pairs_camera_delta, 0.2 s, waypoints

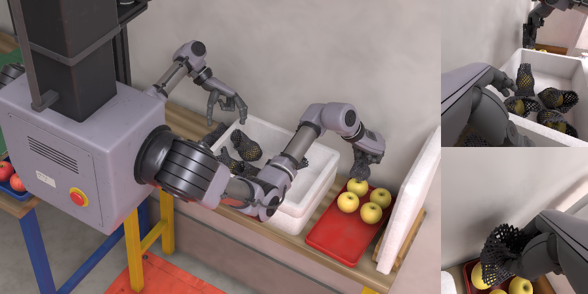R 409 33 1755, 0 67 74, 99 -9 9, 4, tips 14 37 125, 21 55 125, 5 56 125, -11 41 64, -27 38 58. L 17 -78 1855, 5 99 14, -99 7 -10, 82, tips 15 2 124, 25 -95 126, 5 -95 126, -11 -40 66, -27 -38 59. Base. Camera 1376, 3 -73 -69

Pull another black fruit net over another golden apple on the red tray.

R: position x=+2 y=+5 z=+6 rotation rx=+0.2 ry=+1.1 rz=+0.1 grip=-3 thumb thumb_x=+1 thumb_y=+2 thumb_z=-1 index index_x=+0 index_y=-2 index_z=-1 middle middle_x=+0 middle_y=+0 middle_z=+0 ring ring_x=+0 ring_y=+0 ring_z=+0 little little_x=+0 little_y=+0 little_z=+0 | L: position x=-27 y=+2 z=+7 rotation rx=+7.7 ry=+5.5 rz=+2.7 thumb thumb_x=+0 thumb_y=+0 thumb_z=+0 index index_x=+0 index_y=+0 index_z=+0 ring ring_x=+0 ring_y=+0 ring_z=+0 little little_x=+0 little_y=+0 little_z=+0 | base forward=+0 left=+0 turn_left=+0.0
